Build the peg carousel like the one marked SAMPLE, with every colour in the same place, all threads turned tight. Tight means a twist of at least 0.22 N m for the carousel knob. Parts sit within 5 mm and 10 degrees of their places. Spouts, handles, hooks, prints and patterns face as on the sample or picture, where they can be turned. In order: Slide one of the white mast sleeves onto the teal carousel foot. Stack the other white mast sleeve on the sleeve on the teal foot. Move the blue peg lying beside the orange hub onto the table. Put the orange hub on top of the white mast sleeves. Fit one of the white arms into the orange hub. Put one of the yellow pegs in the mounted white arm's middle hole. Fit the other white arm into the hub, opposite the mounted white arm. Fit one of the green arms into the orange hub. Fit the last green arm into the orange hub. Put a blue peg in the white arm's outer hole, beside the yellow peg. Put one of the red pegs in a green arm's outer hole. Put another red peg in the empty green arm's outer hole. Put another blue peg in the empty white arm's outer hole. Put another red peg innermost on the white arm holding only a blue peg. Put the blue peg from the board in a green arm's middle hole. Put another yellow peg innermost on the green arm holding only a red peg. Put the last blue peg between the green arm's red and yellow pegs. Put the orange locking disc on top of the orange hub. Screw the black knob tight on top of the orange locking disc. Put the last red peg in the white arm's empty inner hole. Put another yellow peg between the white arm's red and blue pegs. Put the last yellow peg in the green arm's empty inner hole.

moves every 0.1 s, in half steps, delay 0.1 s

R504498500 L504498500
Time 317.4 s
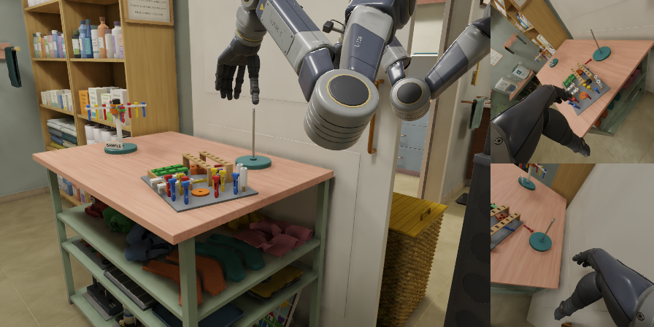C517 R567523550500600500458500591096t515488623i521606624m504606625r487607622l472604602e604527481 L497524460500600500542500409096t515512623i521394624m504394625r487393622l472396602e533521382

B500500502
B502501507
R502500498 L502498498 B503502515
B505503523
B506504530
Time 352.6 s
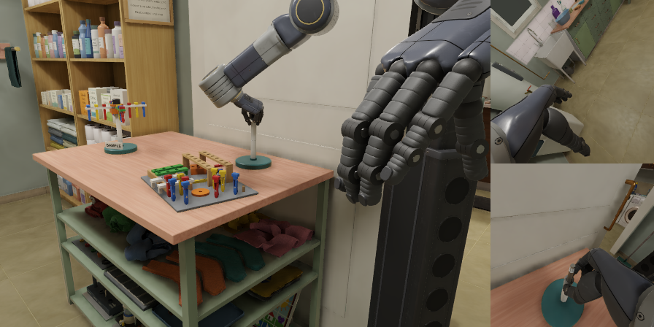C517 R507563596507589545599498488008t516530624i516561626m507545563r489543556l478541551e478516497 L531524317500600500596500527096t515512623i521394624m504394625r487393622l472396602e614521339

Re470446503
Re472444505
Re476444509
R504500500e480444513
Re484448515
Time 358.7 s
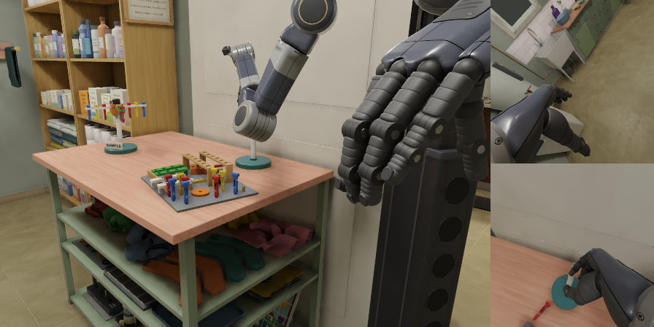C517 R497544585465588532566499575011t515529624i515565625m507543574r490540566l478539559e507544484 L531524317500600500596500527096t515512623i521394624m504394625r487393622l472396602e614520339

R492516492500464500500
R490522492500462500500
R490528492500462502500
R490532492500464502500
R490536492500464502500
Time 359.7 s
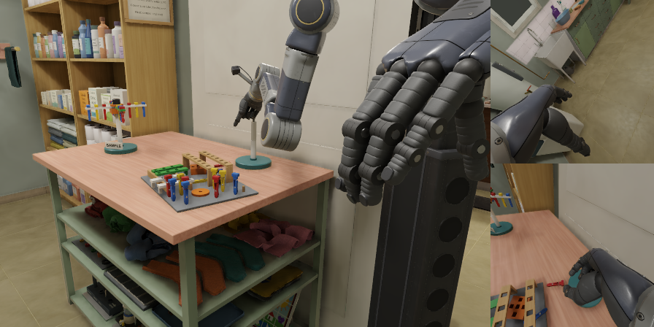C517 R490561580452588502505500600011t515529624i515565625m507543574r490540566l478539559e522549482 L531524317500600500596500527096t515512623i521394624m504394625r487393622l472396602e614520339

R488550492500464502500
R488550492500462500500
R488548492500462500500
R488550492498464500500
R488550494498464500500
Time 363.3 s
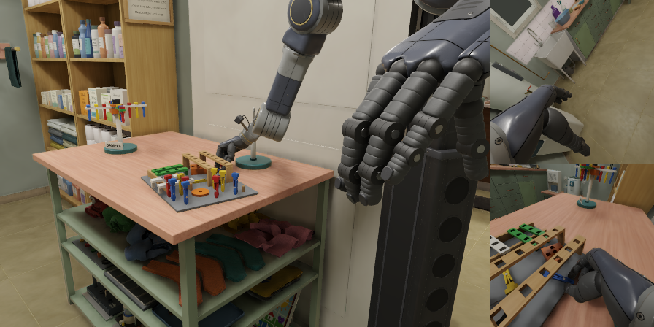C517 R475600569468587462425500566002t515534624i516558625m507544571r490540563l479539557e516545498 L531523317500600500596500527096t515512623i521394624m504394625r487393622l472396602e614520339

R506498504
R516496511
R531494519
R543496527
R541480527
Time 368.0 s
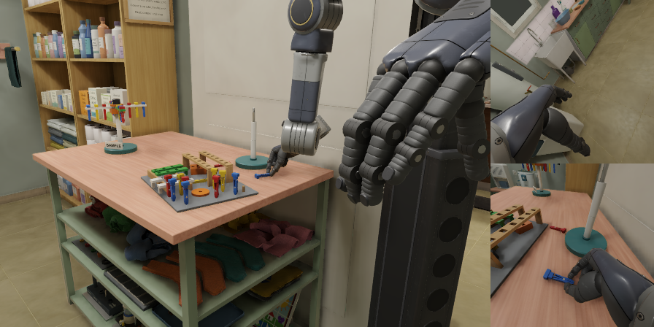C517 R521602562455587479458500591002t515534624i516558626m507544568r490541561l478540555e534551478 L532524317500600500596500527096t515512623i521394624m504394625r487393622l472396602e614520339

Rt500498500i500503500
Rt500497500i499504500
Rt500497500i499506500m500500501r500500501l500500501
Rt500499500m500500502r500500502l500499502
Rl501499504
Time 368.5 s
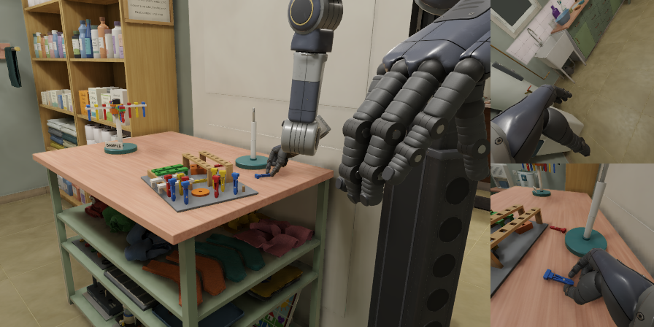C517 R521602562455587479458500591008t515530624i515562626m507544568r490541561l478540555e534551478 L531524317500600500596500527096t515512623i521394624m504394625r487393622l472396602e614520339

R504494502i500501500m499500502r500500502l501499503
R510482506t500500501m499500502r500500502
R508474508504496502500m500500502r500500502l500500501
R496474508510488502500t500499500m500500502r500500502
R486482504514482502500m500500502l500500501
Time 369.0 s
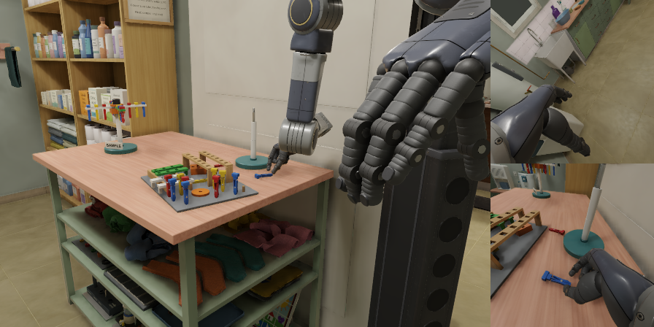C517 R523598563455587480457499590010t515529625i515565626m506544572r490541564l479539559e533551480 L531524317500600500596500527096t515512623i521394624m504394625r487393622l472396602e614520339

R480488503518480503500m500500502
R478490503518478503500
R478492501518476503500
R478492503518478503500
R478494503518478503500
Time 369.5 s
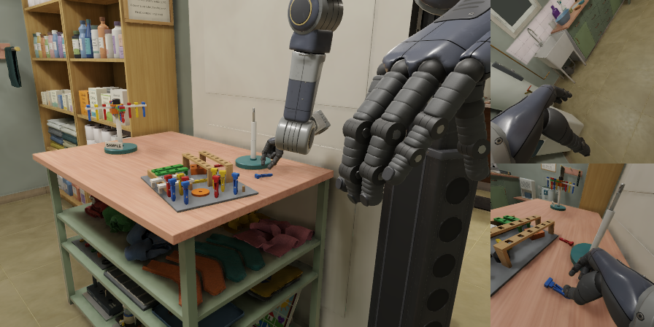C517 R517595564457589486439482577011t515529624i515565626m506544574r490541566l479539560e531551482 L531524317500600500596500527096t515512623i521394624m504394625r487393622l472396602e614520339

R478492503516478503500
R478492501516478503500
R478492501518478503500
R478492503518478503500
R480494503518478501500
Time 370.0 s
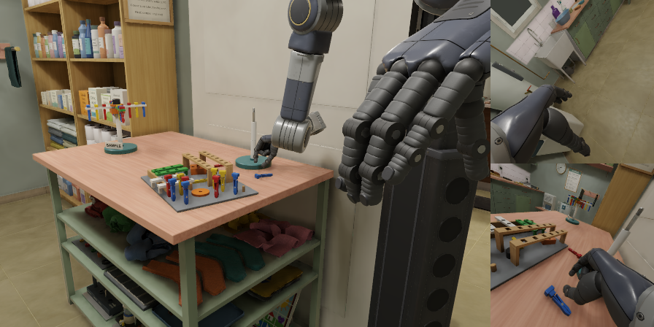C517 R511593564456590492425469558011t515529624i515565626m506544574r490541566l479539560e528550486 L531524317500600500596500527096t515512623i521394624m504394625r487393622l472396602e614520339

R480494501518478501500
R478492501516478503500
R478492503516478503500
R480492503518478503500
R480492501518478503500
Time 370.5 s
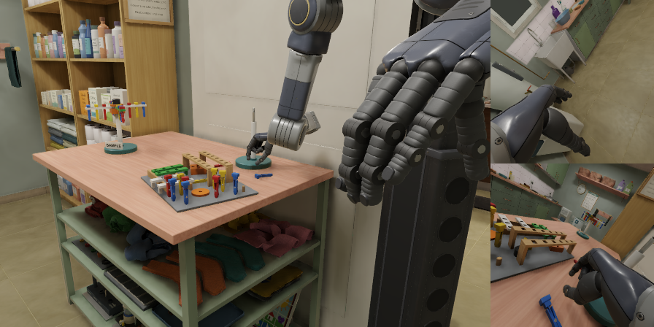C517 R505591565456590498416459535011t515529624i515565626m506544574r490541566l479539560e526549490 L531524317500600500596500527096t515512623i521394624m504394625r487393622l472396602e614520339

R478494501518478503500
R478492503518478503500
R480492503516478503500
R480492503516478503500
R482494501514482502500
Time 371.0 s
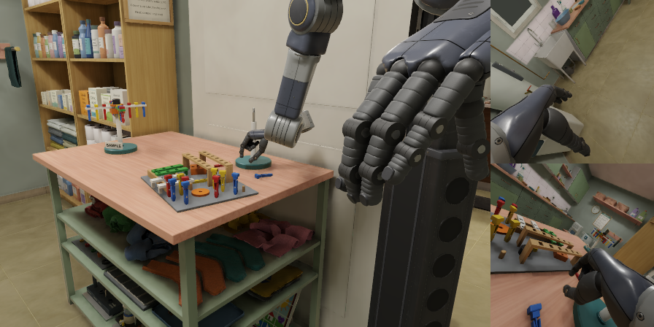C517 R498588566453588503412453509011t515529624i515565626m506544574r490541566l479539560e524548495 L531524317500600500596500527096t515512623i521394624m504394625r487393622l472396602e614520339

R488496500510488502500
R492498500506492502500
hold
hold
hold
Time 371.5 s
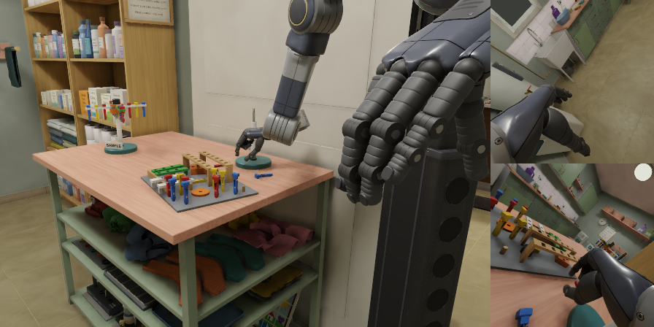C517 R496588566451587505413451498011t515529624i515565626m506544574r490541566l479539560e524548496 L531523317500600500596500527096t515512623i521394624m504394625r487393622l472396602e614520339

hold
hold
R502500500
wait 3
Rt515505500i499511501m500499504r500499501
Rt538523492i498540497m498509530r500497515l500499504
Rt548541477i506562484m496551551r496523547l497508529
Rt534553462i508557475m494595530r493575547l487543544
Rt502555457i509536476m500592498r493604510l478573525
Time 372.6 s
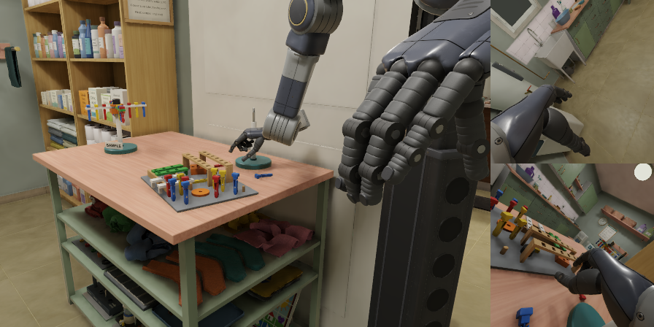C517 R496588566452587505413452498022t562559610i517617618m503574622r488549604l479542581e524548496 L531523317500600500596500527096t515512623i521394624m504394625r487393622l472396602e614520339

Rt493534471i507516486l485569497
Rt487516489i505507493m503515489l495541481
Rt492504499m501507493l501511492
R502502500m500506493r500502497l501506494
R502512500
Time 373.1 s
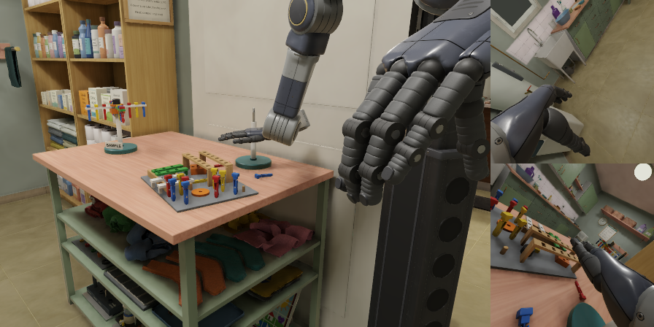C517 R496588566451587505413451498028t558603574i526643598m504648607r483644599l460619589e524548496 L531523317500600500596500527096t515512623i521394624m504394625r487393622l472396602e614520339

R502526500
R502544500
R504558502500500498500
R504562502
R504560500
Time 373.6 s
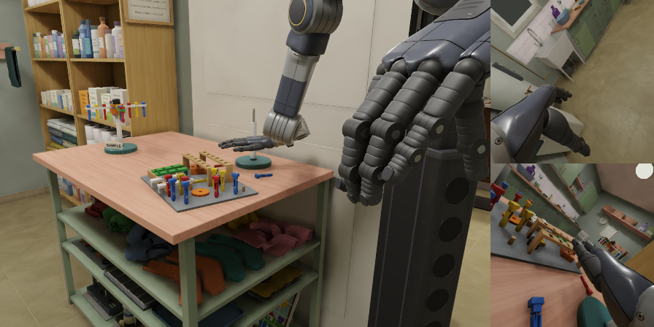C517 R497599566452588505412452498030t555604575i527643597m504653602r483645597l460623586e524547499 L531524317500600500596500527096t515512623i521394624m504394625r487393622l472396602e614520339

R502548500
R502534500
R502516500
R502504500
hold
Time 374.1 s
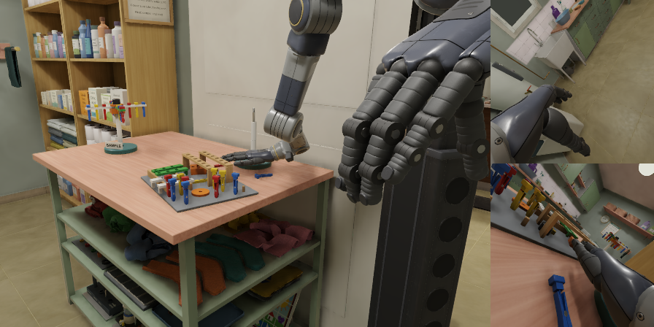C517 R497608566452588505412452498030t555604575i527643597m504653602r483645597l460623585e525546502 L531523317500600500596500527096t515512623i521394624m504394625r487393622l472396602e614520339

hold
R488502502496498502500
R476506505492496502500
R468508507492494502500
R462510507492494502500
R460508503
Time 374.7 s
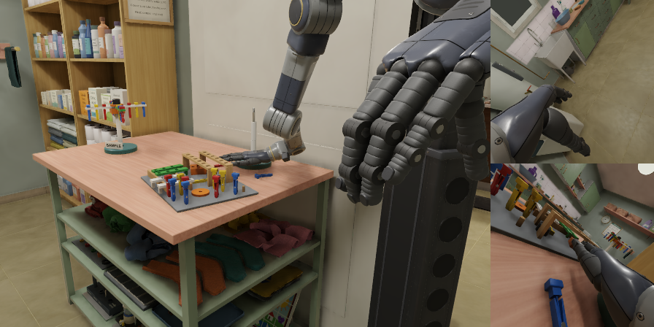C517 R491610567451587499413451498030t555604575i527643597m504653602r483645597l460623585e524544508 L531523317500600500596500527096t515512623i521394624m504394625r487393622l472396602e614520339

R460508499
R460506497
R464506499
R478510499
R490510498
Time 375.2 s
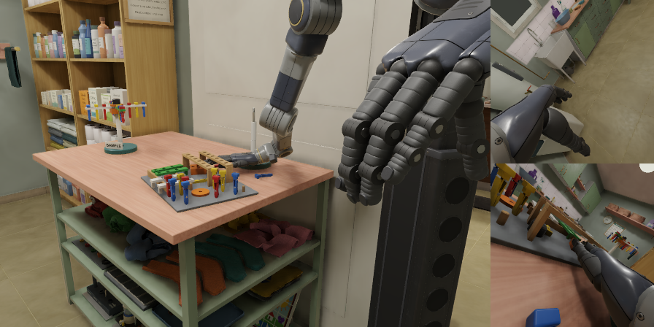C517 R481612567451587497413450498030t555604575i527643597m504653602r483645597l460623585e522543509 L531524317500600500596500527096t515512623i521394624m504394625r487393622l472396602e614520339

R498506500
hold
Rm501499501
hold
R502500502
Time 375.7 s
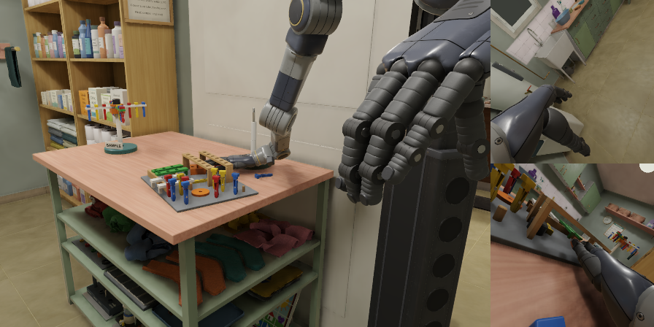C517 R480613567450587498413450498030t555604575i527644596m504653602r483645597l460623585e522543509 L531523317500600500596500527096t515512623i521394624m504394625r487393622l472396602e614520339

R504502504m500499502
R508504506
R516502507
R524502509
R526502511m500499501
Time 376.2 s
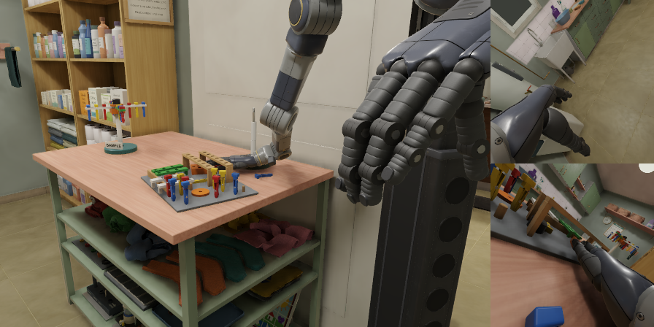C517 R482614568450587498413450498031t555604575i527644596m505654602r483645597l460623585e524542512 L531524317500600500596500527096t515512623i521394624m504394625r487393622l472396602e614520339

R526502513i500498502
R526500513m499499502
R526500511m499498502
R526502511m499499502
R526502513m499498502
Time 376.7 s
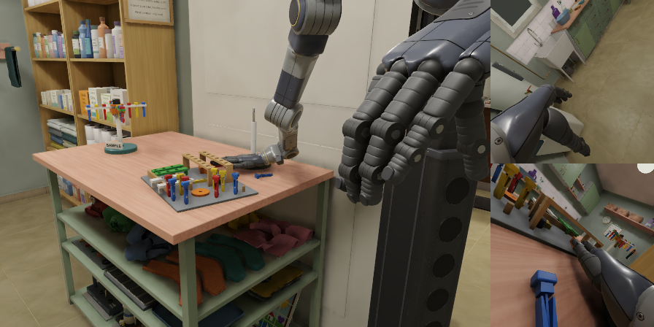C517 R489614571450586498414450498031t555604575i527644596m505654601r483645597l460623585e528540517 L531524317500600500596500527096t515512623i521394624m504394625r487393622l472396602e614520339

R524500511m499498502
R520500509i499498503
R512502506
Rm500498502
Ri500499501
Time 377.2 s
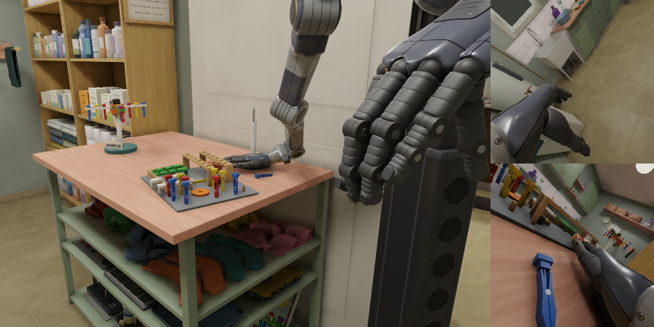C517 R495614573450586498414450498030t555604575i526644597m504653602r483645597l460623585e531539520 L532523317500600500596500527096t515512623i521394624m504394625r487393622l472396602e614520339

hold
hold
R500496500i500498502
R500490500
R498484500i501498502m501499501
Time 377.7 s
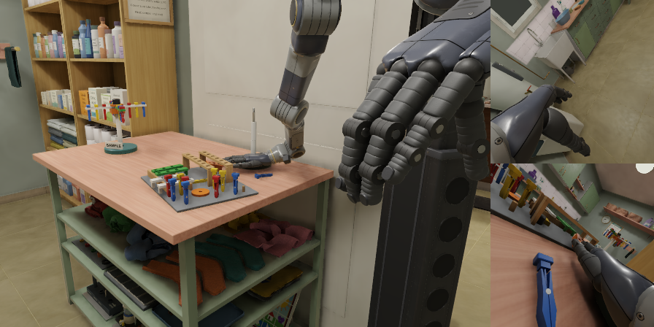C517 R495613573450587498413450498029t555604575i526643597m504653603r483645597l460623585e530539519 L531523317500600500596500527096t515512623i521394624m504394625r487393622l472396602e614520339

R500474500i501500500m501500500
R500456500i500501499m500501499
R498444500498502500500
R494448500492512498500i500501499m500501499
R490460500486520498500e473510461
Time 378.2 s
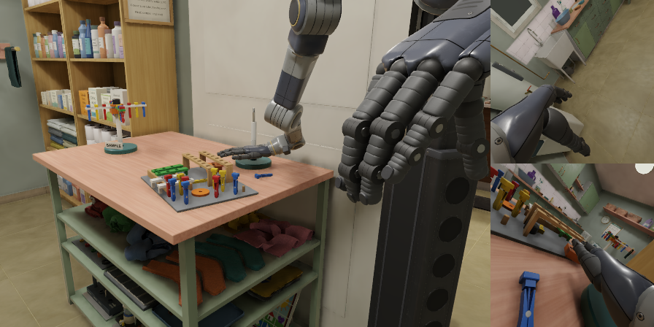C517 R494603574451587498413451500029t555604575i527643598m504653603r483645597l460623585e524543511 L531523317500600500596500527096t515512623i521394624m504394625r487393622l472396602e614520339

R488472500484526499500
R488482502484528499500
R488486502482528499500
R488486502482528499500
R488486502484528499500
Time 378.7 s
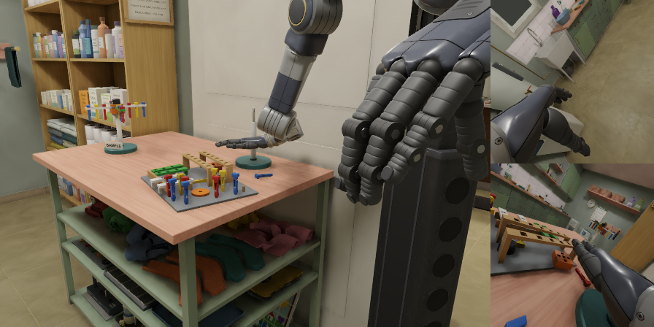C517 R491596574452587496416455530030t555604575i527643597m505653602r483645597l460623585e520546500 L531523317500600500596500527096t515512623i521394624m504394625r487393622l472396602e614520339

R490488502484528499500
R490488500482528497500
R488486500482528497500
R488486502484528499500
R490486502484528499500
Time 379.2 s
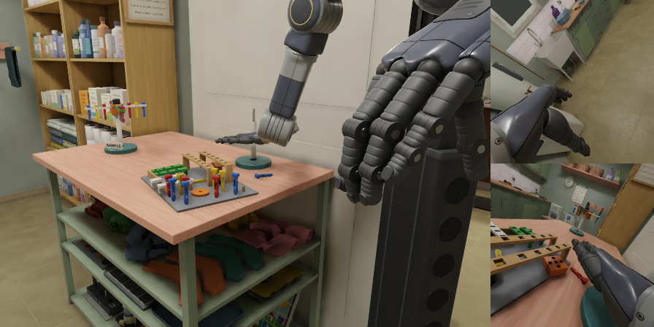C517 R487593574453588494427464558030t555604575i527643597m505653602r483645597l460623585e520548490 L531523317500600500596500527096t515512623i521394624m504394625r487393622l472396602e614520339

R490486502482530499500
R490488502482530499500
R490488502484528499500
R488486502484528497500
R488486500482528497500
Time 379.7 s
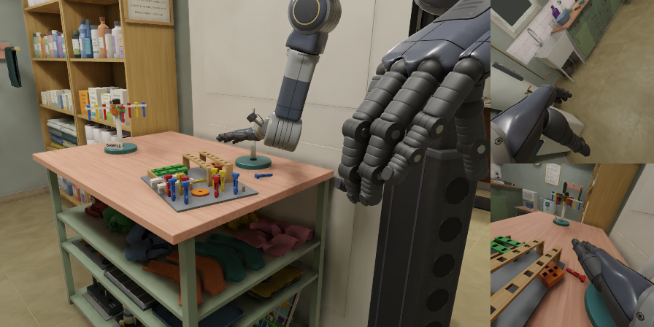C517 R484589575452588493445477581030t555604575i527643597m505653602r483645597l460623585e524550482 L531524317500600500596500527096t515512623i521394624m504394625r487393622l472396602e614520339

R488486502482528499500
R490488502482528499500
R488486502484528499500
R488486502484528499500e488498492
R490486502484526499500
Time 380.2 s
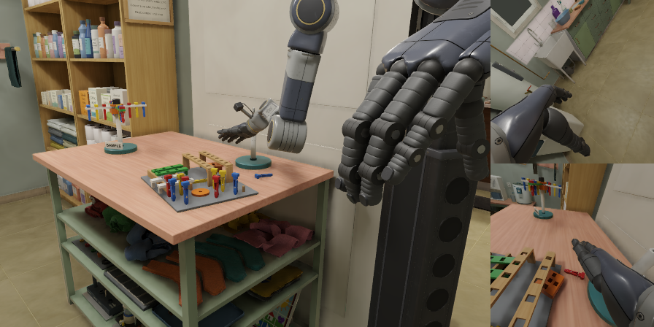C517 R481586575452587492467491594030t555604575i527643597m505653602r483645597l460623585e525550479 L531524317500600500596500527096t515512623i521394624m504394625r487393622l472396602e614520339

R492490502488518498500
R496494502492512498500
R498498500
R500498500498502500500
hold
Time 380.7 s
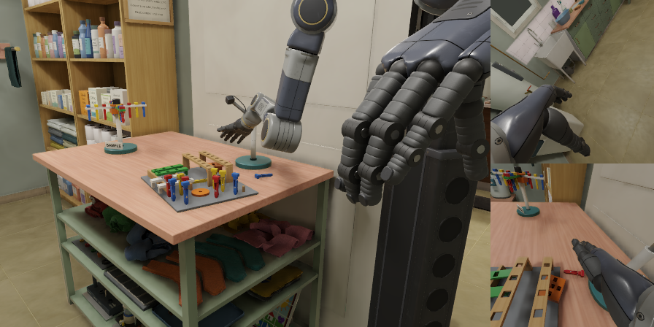C517 R479583575452587491482500598030t555604575i527643597m505653602r483645597l460623585e521549479 L531524317500600500596500527096t515512623i521394624m504394625r487393622l472396602e614520339

hold
hold
Rt511492504i498495505m499493507r500499502
Rt523468520i494484515m499455524r500480515l500492507
Rt514438538i491472522m500409508r504428519l505460519
Rt478416545i491472519m502407468r507403484l515426501
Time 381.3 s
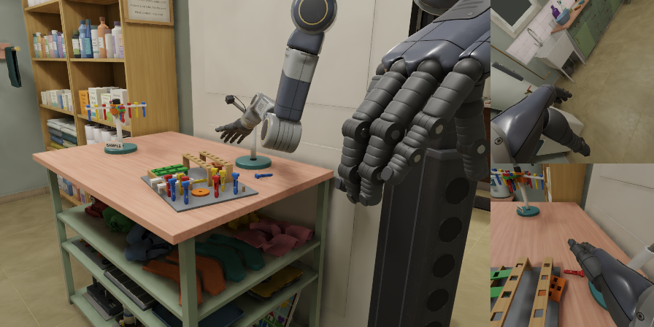C517 R479583575452587491482501598028t574585586i522633608m504621623r483630610l461616591e521549479 L531524317500600500596500527096t515512623i521394624m504394625r487393622l472396602e614520339

Rt441416529i495478512m503444449r506428454l517432470
Rt447447511r503471453l505460460
Rt469473498r501495477l506492474
Rt489490497m500499497l504500490
Rl502501495
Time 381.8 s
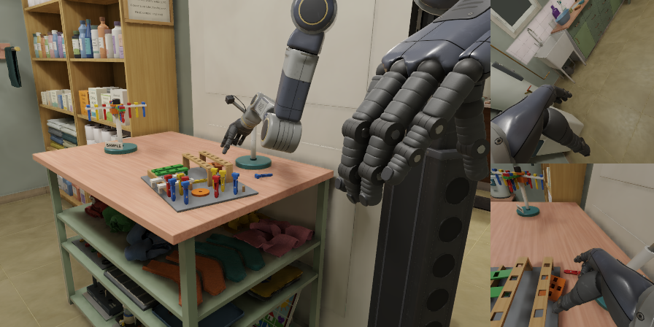C517 R479583575452587491482501598069t518490624i516604624m507544575r490540567l477539563e521549479 L531524317500600500596500527096t515512623i521394624m504394625r487393622l472396602e614520339

R502488500
R502472500t499500500l500500499
R500450500
R500432500
R502420502
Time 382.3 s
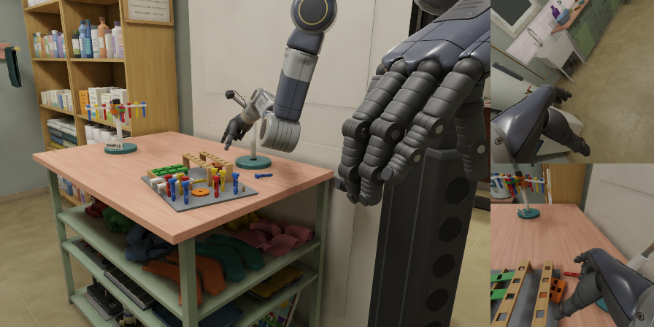C517 R479575575452587491482501598071t515488623i516604624m506543574r490540566l478539560e518548480 L531524317500600500596500527096t515512623i521394624m504394625r487393622l472396602e614520339

R502416502
R502414500
R502414500
R500412500
R500414500
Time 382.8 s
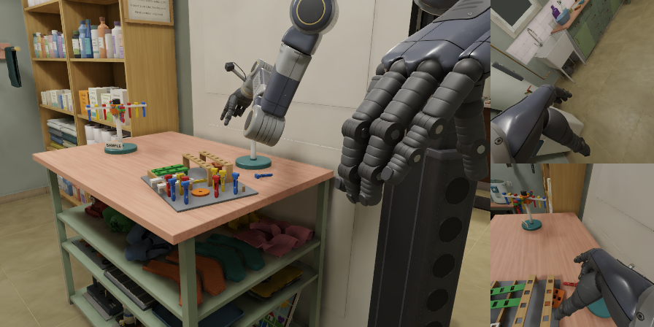C517 R479552575452587491482501598071t515488623i516604624m506543574r490540566l478539560e507543488 L531524317500600500596500527096t515512623i521394624m504394625r487393622l472396602e614521339

R502418502
R504426502
R502444500
R502466500
R502482500
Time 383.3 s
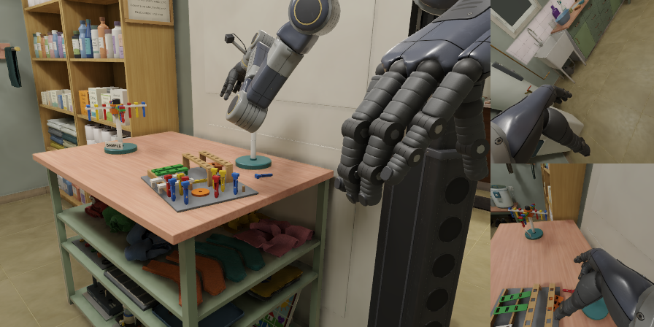C517 R479534575452587491482501598071t515488623i516604624m506543574r490540566l478539560e499537496 L531524317500600500596500527096t515512623i521394624m504394625r487393622l472396602e614521339

hold
hold
hold
R500500502e494496496
R500496506502500500500e486490498
R500490512506500498500e476482499
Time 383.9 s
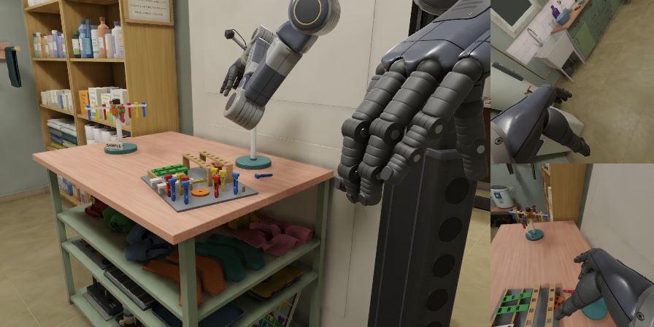C517 R479531576452587491482500598071t515488623i516604624m506543574r490540566l478539560e496535497 L531523317500600500596500527096t515512623i521394624m504394625r487393622l472396602e614520339

R499482516510500496500e462472499
R497478518510500494500e450458498
R493480518510500492500e442444492
R490484512508498490500e436434486
R486488504506496486500e435426480
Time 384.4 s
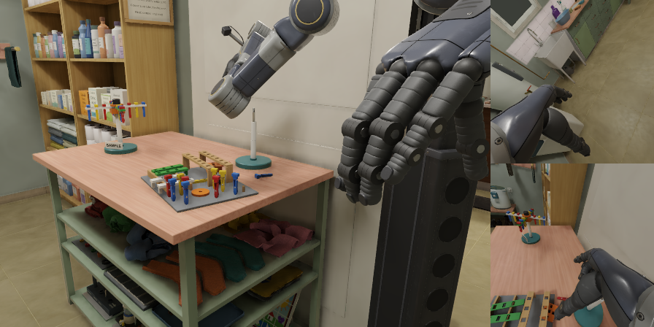C517 R478527580457590498481493598071t515488623i516604624m506543574r490540566l478539560e482522496 L531523317500600500596500527096t515512623i521394624m504394625r487393622l472396602e614520339

R482494495503492484500e439420474
R479500485501488484500e447416468
R475506475498484486500e457420467
R475508471496482486500e465426469
R479508473496484488500e475438473
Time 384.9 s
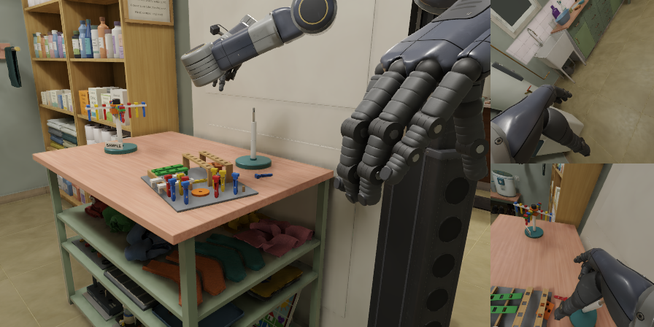C517 R472527576470595494470496595071t515488623i516604624m506543574r490540566l478539560e469500488 L531524317500600500596500527096t515512623i521394624m504394625r487393622l472396602e614521339

R483504479498488492500e485454478
R489502484498492494500e491472484
Re496488492
hold
hold
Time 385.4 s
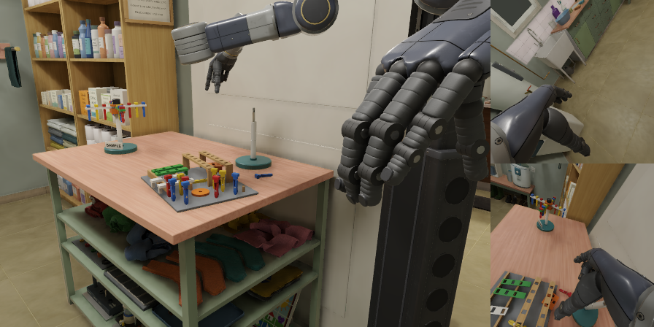C517 R469528572476597490462500592071t515488623i516604624m506543574r490540566l478539560e466493484 L531524317500600500596500527096t515512623i521394624m504394625r487393622l472396602e614521340

hold
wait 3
R504512502500500502500t500506501i499493501
R508528504500502504500t500511501i499488501
R512550504498504506500t500512501i500489500
R514568506496506508500t500512500i500493499
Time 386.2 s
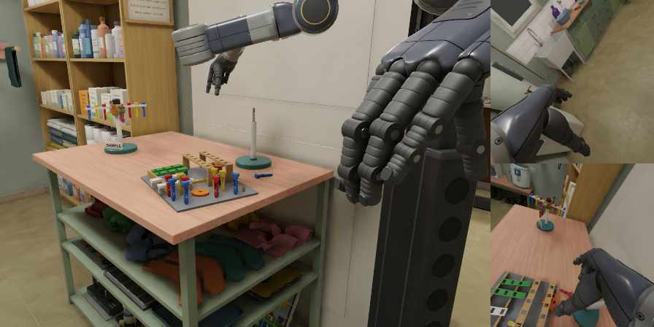C517 R469531572475596490462500593061t515494624i515596627m506543574r490540566l478539560e467495485 L531524317500600500596500527096t515512623i521394624m504394625r487393622l472396602e614520339

R516584505496506510500t500505500i500499500e512536504
R518592507498508510500t501520499i501483500m500500498r500501498l500500498e514536504
R520596507498508510500t500505500i500496500m500501500r500500499l501500500e516540505
R518596505496508510500t501519498i501483498m500500498r500500498l501500499e518542507
R518596505496508510500t499493500i499507499m500500501r500500501l500500501e520542509
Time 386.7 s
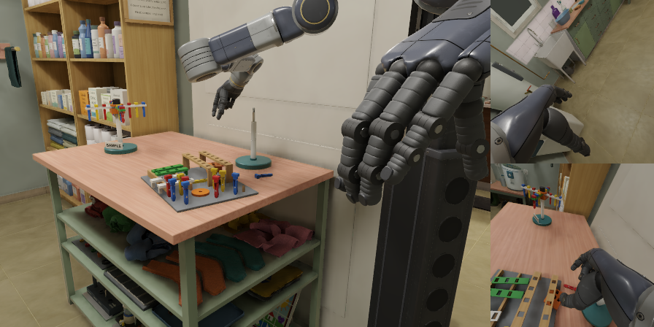C517 R473557574465593489469499595034t516514624i515581626m506544574r490540565l479539559e471508486 L531524317500600500596500527096t515512623i521394624m504394625r487393622l472396602e614521339

R518596505496508510500e522542511
R518596505496508510500l500500501e524542513
R518594505498508510500e527540515
R518586505498508510500e527536517
R514576506498506508500e525532517
